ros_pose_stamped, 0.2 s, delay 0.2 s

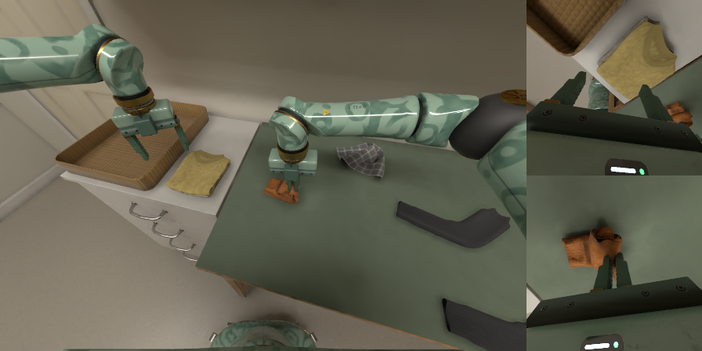R 491 -85 849, -4 -14 -99, -21 -97 14, 8. L 542 258 940, -1 -1 -100, 35 -94 1, 90. Base. Head 0 50. Camera 194 0 1253, 64 0 -77, 0 -100 0
right_pose: {position: {x: 0.4907, y: -0.0853, z: 0.8493}, orientation: {x: 0.992, y: -0.108, z: -0.014, w: 0.070}}
right_gripper: {position: 0.0080}
left_pose: {position: {x: 0.5424, y: 0.2580, z: 0.9403}, orientation: {x: 0.984, y: 0.177, z: -0.006, w: 0.005}}
left_gripper: {position: 0.0905}
base: {forward: 0.0000, left: 0.0000, turn_left: 0.000}
head: {pan: 0.000, tilt: 0.874}

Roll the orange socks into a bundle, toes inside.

right_pose: {position: {x: 0.4980, y: -0.0689, z: 0.8579}, orientation: {x: 0.981, y: -0.132, z: -0.025, w: 0.143}}
right_gripper: {position: 0.0083}
left_pose: {position: {x: 0.5424, y: 0.2579, z: 0.9402}, orientation: {x: 0.984, y: 0.177, z: -0.006, w: 0.005}}
base: {forward: 0.0000, left: -0.0001, turn_left: 0.000}
